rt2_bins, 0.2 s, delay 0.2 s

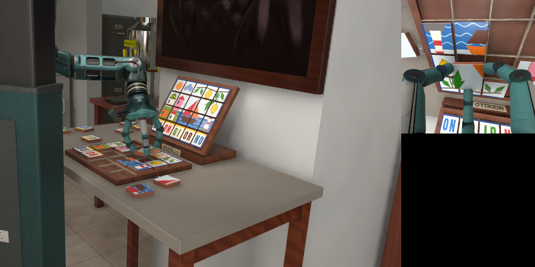R 123 -271 855, -1 -19 -98, 91 40 -9, 54, tips 0 -37 152, 32 19 152, -28 16 152. Base. Camera -956 -653 1195, 95 19 -24, 21 -97 6

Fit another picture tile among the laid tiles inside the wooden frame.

0 128 128 121 128 128 128 187 128 128 128 128 128 128 128 128 128 128 128 128
